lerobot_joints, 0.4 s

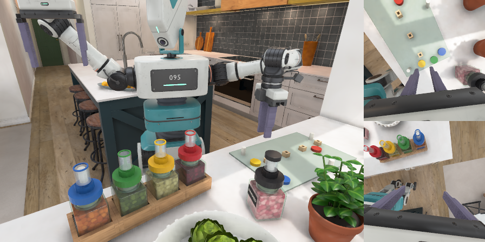R joints -5 136 35 80 -43 116 -162, 342 -377 409, 0 0 -100, 0 -100 0, 128. L joints 118 57 -102 107 -73 96 -44, 426 278 156, 1 0 -100, 100 -5 1, 36. Torso joints 389. Base. Camera 1065 -153 500, -90 18 -39, 20 98 0
{"right_j1.pos": -5.4, "right_j2.pos": 136.3, "right_j3.pos": 34.8, "right_j4.pos": 79.8, "right_j5.pos": -43.3, "right_j6.pos": 116.0, "right_j7.pos": -161.6, "right_grip.pos": 100, "left_j1.pos": 117.6, "left_j2.pos": 57.3, "left_j3.pos": -102.2, "left_j4.pos": 107.1, "left_j5.pos": -72.9, "left_j6.pos": 96.1, "left_j7.pos": -43.5, "left_grip.pos": 28, "t1.pos": 389.1, "forward.pos": 0.0, "left.pos": 0.0, "turn_left.pos": 0.0}

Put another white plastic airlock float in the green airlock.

{"right_j1.pos": -5.3, "right_j2.pos": 136.2, "right_j3.pos": 34.8, "right_j4.pos": 80.0, "right_j5.pos": -43.4, "right_j6.pos": 115.9, "right_j7.pos": -161.5, "right_grip.pos": 100, "left_j1.pos": 115.2, "left_j2.pos": 66.0, "left_j3.pos": -105.7, "left_j4.pos": 126.1, "left_j5.pos": -77.2, "left_j6.pos": 90.0, "left_j7.pos": -33.7, "left_grip.pos": 28, "t1.pos": 389.8, "forward.pos": 0.0, "left.pos": 0.0, "turn_left.pos": 0.0}
